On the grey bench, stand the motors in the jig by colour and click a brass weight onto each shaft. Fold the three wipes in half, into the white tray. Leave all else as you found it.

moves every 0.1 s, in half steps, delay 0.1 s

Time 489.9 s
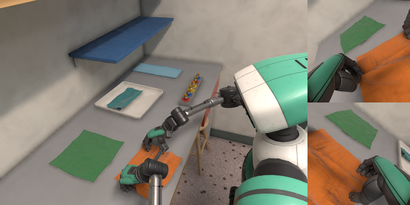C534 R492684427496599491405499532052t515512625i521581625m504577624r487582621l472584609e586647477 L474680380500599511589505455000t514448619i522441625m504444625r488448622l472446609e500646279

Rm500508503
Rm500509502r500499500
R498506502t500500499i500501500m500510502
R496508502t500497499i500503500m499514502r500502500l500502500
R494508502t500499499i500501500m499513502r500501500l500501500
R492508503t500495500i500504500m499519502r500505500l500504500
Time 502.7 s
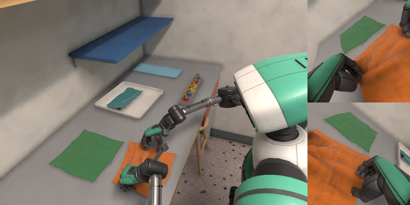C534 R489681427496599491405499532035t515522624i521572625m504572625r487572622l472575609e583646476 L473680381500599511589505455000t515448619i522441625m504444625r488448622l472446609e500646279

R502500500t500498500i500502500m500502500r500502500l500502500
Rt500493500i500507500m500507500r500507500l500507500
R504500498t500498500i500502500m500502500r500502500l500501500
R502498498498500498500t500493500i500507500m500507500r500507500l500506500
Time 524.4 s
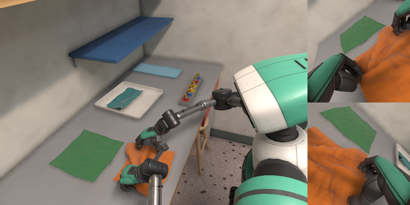C534 R485684428499600500406499535075t515501624i521592625m504591625r487593622l473592608e576647473 L474680380500599511589505455000t515448619i522441625m504444625r488448622l472446609e500646279

Rt500504500i500494500r500495500l500496500
Rt500504500i500494500m500495500r500495500l499501499
R504508500t500504500i500494501r500495500l499503498
Rt500504500m500495501r500495500l499504498
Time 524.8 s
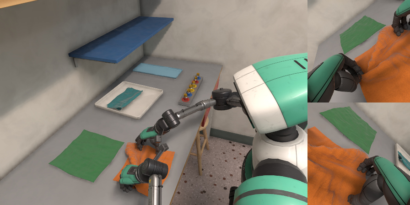C534 R484684428499600500406499535065t515506624i521583625m504590625r487586622l474582611e576647473 L473680380500599511589505455000t515448619i522441625m504444625r488448622l472446609e500646279

Rt500504500i500495500m500500501r500495500l499508498
Rt500504500r500495500
Rt500504500i500495500r500495500
Rt500504500i500495500r500495500
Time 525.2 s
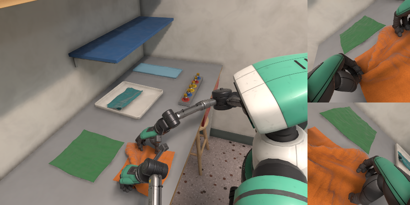C534 R485684428499600500406499535058t515511624i521578625m504590625r487580622l473589609e576647473 L473680380500599511589505455000t515448619i522441625m504444625r488448622l472446609e500646279

Rt500504500i500495500r500495500
Rt500504500i500494500r500495500
Rt500504500i500494500r500495500
Rt500504500i500495500r500495500
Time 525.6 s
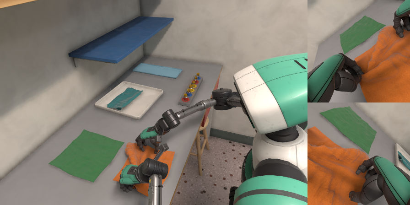C534 R485684428499600500406499535052t515514625i521572626m504591625r487574622l472590609e576647473 L473680380500599511589505455000t515448619i522441625m504444625r488448622l472446609e500646279

Rt500504500i500494500r500495500
Rt500504500i500493499r500495500
Rt500504500i500495499r500495500
Rt500504500i500497499r500495500
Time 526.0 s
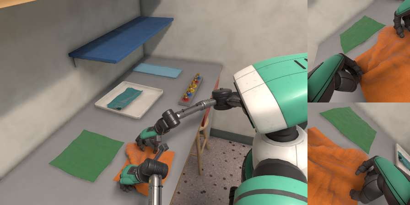C534 R484684428499600500406499535046t515518625i521570626m504590625r487568622l472590609e576647473 L473680380500599511589505455000t515448619i522441625m504444625r488448622l472446609e500646279

Rt500504500r500495500
Rt500505500r500494500
Rr500494500
Rt500506499r500494500
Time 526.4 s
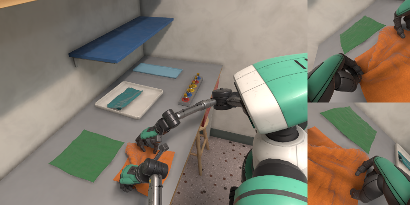C534 R485684428499600500406499535045t515520625i521568625m504591625r488561622l472590609e576647473 L474680380500599511589505455000t515448619i522441625m504444625r488448622l472446609e500646279

Rt500506499m500499500r500494500
Rr500494500
Rt500504500r500494500
Rm500500501r500494500
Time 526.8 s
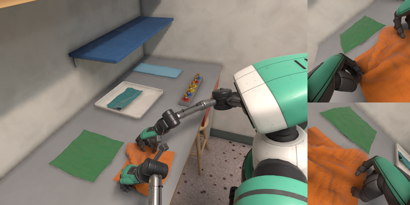C534 R485684428499600500406499535040t515524624i521568625m504591625r488554622l472590609e576647473 L473680380500599511589505455000t515448619i522441625m504444625r488448622l472446609e500646279

Rr500494500
Rt500504500
Rt500505499
hold
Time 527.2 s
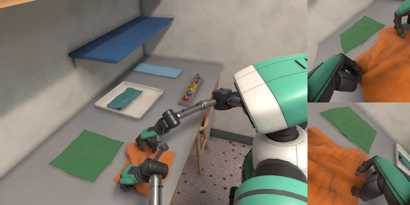C534 R485684428499600500406499535040t515525625i521568625m504591625r488548622l472590609e576647473 L474680380500599511589505455000t515448619i522441625m504444625r488448622l472446609e500646279

Rt500506499
Rt500503500
hold
Rt500502500
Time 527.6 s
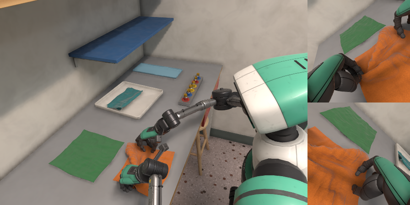C534 R485684428499600500406499535033t515531624i521568625m504591625r488547622l472590609e576647473 L474680380500599511589505455000t515448619i522441625m504444625r488448622l472446609e500646279

hold
Rt500502500
Rt500502500
Rt500502500
Rt500503500
hold
Rt500504500
Rt500504500
Rt500505499
Rt500506499
Rt500503499r499507501
Rt502521492i500490497m500494500r500528500l500499500
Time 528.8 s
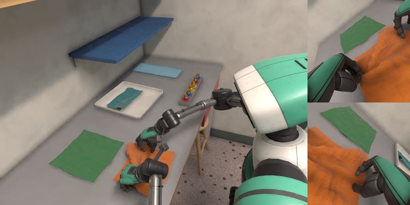C534 R485684428499600500406499535029t515536625i521568625m504591625r488547622l472590609e576647473 L474680380500599511589505455000t515448619i522441625m504444625r488448622l472446609e500646279

Rt505538479i499479493m500488499r500526499l500498501
Rt508545468i499473489m500483498l501497501
Rt506531476m500483498l501497501
Rt500480508i502504502m500502501r500497500l500499500
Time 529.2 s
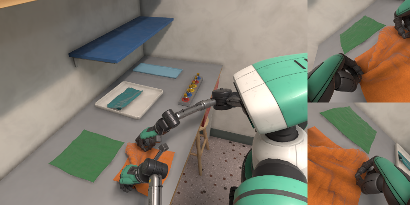C534 R484684428499600500406499535000t514557616i518562623m504583624r487573621l472588610e576648473 L473680381501599511589505455000t515448619i522441625m504444625r488448622l472446609e500646279

Rt501483509i504501502l500498499
Ri504500502r500496500l500499499
Ri501498501r500495500l500501499
Rt500501501i501496500r500495500l499503498
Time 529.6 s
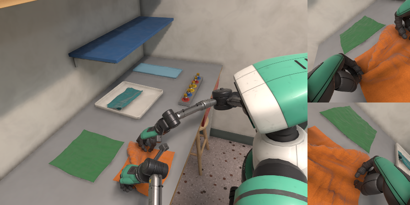C534 R485684428499600500406499535016t515542624i521563625m504584625r488570621l473583611e576647473 L474680381500599511589505455000t515448619i522441625m504444625r488448622l472446609e500646279

R500500500500500500500t500503501i500495500r500495500l499503498
Rt500505500i500494500r500495500l499508498
Ri500495500r500495500
Rt500505499i500494500r500495500
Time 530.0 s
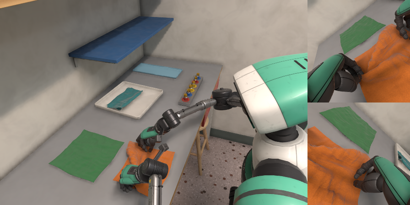C534 R485684428499600500406499535014t515543625i521557626m504587625r488564622l473586610e576647473 L473680380500599511589505455000t515448619i522441625m504444625r488448622l472446609e500646279

Ri500494499r500495500
R500502500i500493499r500495500
Ri500492498r500495500
R500500498t501488500i500508499m500470500r500505500l502476500
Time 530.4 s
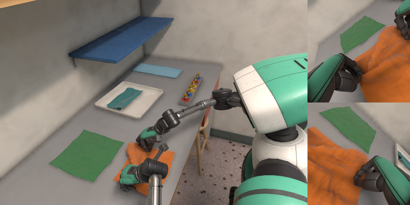C534 R485684428499600500406499535011t514545625i521555627m504587625r488558622l472590609e576647473 L473680381500599511589505455000t515448619i522441625m504444625r488448622l472446609e500646279

R500496498t501483499i500511498m500466499r500506500l501477501
R502492498t501483498i500512498m501466496r500506500
R502488498500500498500t500490499i500507500r500505500l499497499
R502486500t500497500i500502501m500505500
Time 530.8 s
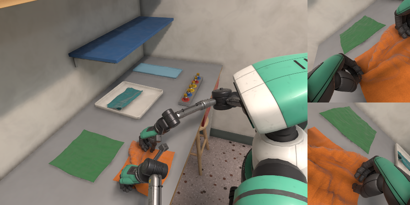C534 R485683428499600500406499535014t515529624i521565624m504553624r488563622l473567610e576647473 L473680381500599511589505455000t515448619i522441625m504444625r488448622l472446609e500646279

R502490498498500496500t500497501i500503501m499515502r500505500l500503499
Rt500496500i500504500m499518502r500506500l500506500
Rt500496500l500505500
R502500500500500498500
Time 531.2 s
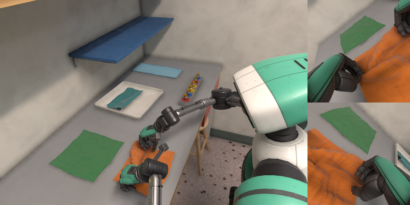C534 R485681428501600499406501535028t515525624i521569625m504567625r488569622l472572609e575647473 L473680381500599511589505455000t515448619i522441625m504444625r488448622l472446609e500646279

Rt500496500i500504500m500505500r500504500l500503500
R504498498t500495500i500505500m500505500r500505500l500504500
Rt500494500i500505500m500505500r500505500l500505500
R502500498500500498500i500504500m500504500r500504500l500504500
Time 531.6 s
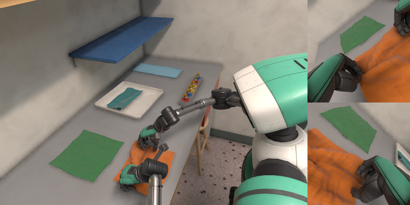C534 R486681428502600499406502535038t515520624i521574625m504574625r488574622l472576609e575646473 L473680381500599511589505455000t515448619i522441625m504444625r488448622l472446609e500646279

R502500500t500495500i500505500m500505500r500504500l500505500
R502500500t500496500r500504500l500504500
R504502500t500495500i500505500m500505500r500505500l500505500
R504504498498500500500t500496500r500504500
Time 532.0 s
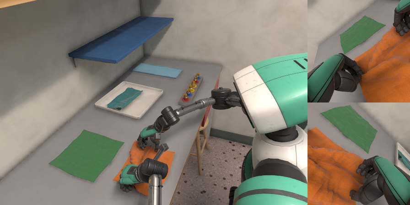C534 R486681428503600499406503535049t515515624i521579625m504579625r488579622l472581609e575647473 L473680381500599511589505455000t515448619i522441625m504444625r488448622l472446609e500646279

R504506498t500495500i500505500m500505500r500505500l500504500
R502508500l501503500
R502510500500500498500
R500510500
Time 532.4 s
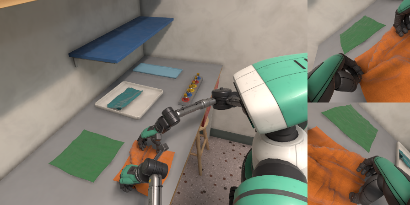C534 R487683427503600498406503535059t515510624i521584625m503584625r487584622l472587609e576647473 L473680381500599511589505455000t515448619i522441625m504444625r488448622l472446609e500646279

R500508500
R500506500
R502506500500500500500m501501501
hold
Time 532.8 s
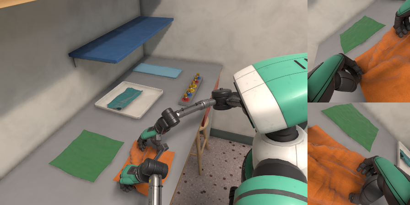C534 R486683427503600499406504535059t515510624i521584625m503584625r487585622l473587609e576647473 L473680380500599511589505455000t515448619i522441625m504444625r488448622l472446609e500646279

hold
R506506496t500498500i499503500m501504501r500502500l500502500
R510506495
R512506493i500502500m501504501
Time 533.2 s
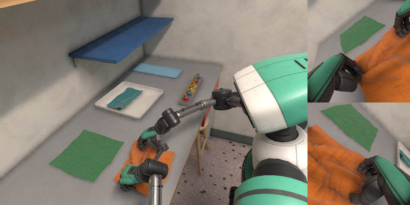C534 R487683427503600499407503535061t515509624i521586625m504585625r487586622l473588609e576648473 L473680381500599511589505455000t515448619i522441625m504444625r488448622l472446609e500646279

R512506493
R512506493
R512506493t500497500i500502500m501501501r500502500l500502499
R514508493
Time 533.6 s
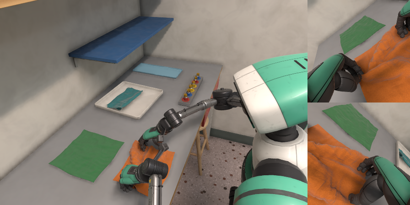C534 R489683427502600499407502536066t515508624i521587625m504592625r487587622l473589609e577648473 L473680381500599511589505455000t515448619i522441625m504444625r488448622l472446609e500646279

R515508491m501497500r500502500
R515508491m501494500
R515508491t501503500i500498500m500499500r500499500l499502499
R514506493t501513500i500494500m500496500r500498500l499501500
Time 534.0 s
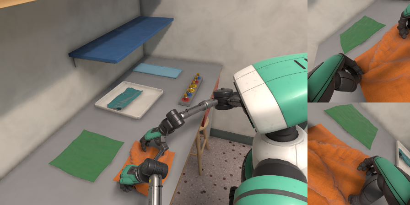C534 R491683426502600499407502535072t515505624i521588625m504596625r487589622l473587610e578648474 L473680381500599511589505455000t515448619i522441625m504444625r488448622l472446609e500646279

R514506493t501517499i500492500m500494500l499504499
R516506493t500509500i500496500r500499500l499504499
R518506493t500494500i500504500r500502500l500503499
Rt499484501i500508500m500492501r500504500l500502499
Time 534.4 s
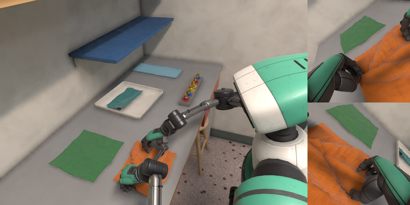C534 R493683424502600499406502535056t516519624i521582625m504598624r487587622l472590609e579648474 L473680381500599511589505455000t515448619i522441625m504444625r488448622l472446609e500646279

Ri500507500l500502499
Ri500504500m500490501
Rm500489501
Rt500501500i500498500m500496501r500499500l499502499
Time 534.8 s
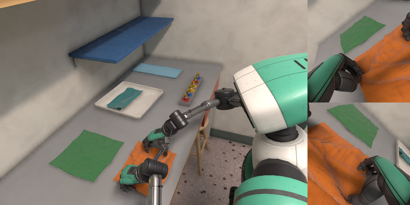C534 R494683424502600499406502535073t515504625i521590625m504596625r487591622l473589609e579648474 L473680381500599511589505455000t515448619i522441625m504444625r488448622l472446609e500646279

Rt501514499i500491500m500495500r500497500l499500500
Rt502527497i500485499m500492500
R504506498500500500500t502531495i499483499m500489500r500496500l500500499
R504506498500500502500t501520496i500487499m500485500r500492500l500495499
R502506498500500502500t502528489i499480495m500478498r500488500l500491499
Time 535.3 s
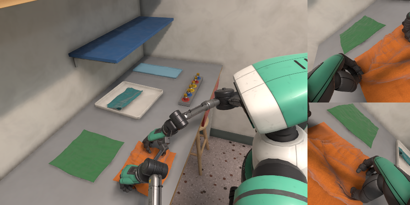C534 R494683424501600500406501535036t517532622i521573625m504593625r487587622l473585610e580648474 L473680381501599511589505455000t515448619i522441625m504444625r488448622l472446609e500646279

R500504500500500500500t498486504i500502501m500495501r500491500
R496504502500500500500t498488505i500501502m500506501r500498500l499504499
R496502502t498486506i501503503r500496500l500501500
R494502504m500510501r500495500l500495500
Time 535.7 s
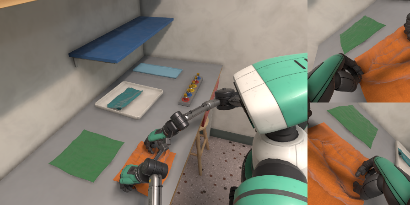C534 R493684424500600500406500535031t515529624i520568625m504582625r487577622l472581609e580648474 L474680380500599511589505455000t515448619i522441625m504444625r488448622l472446609e500646279

R492504505t500502501i500495500l500495500
R492504503t500503501i500494500r500495500l500496500
Rt500503500i500495500r500495500l500495500
R498504502t500506500i500494500r500495500
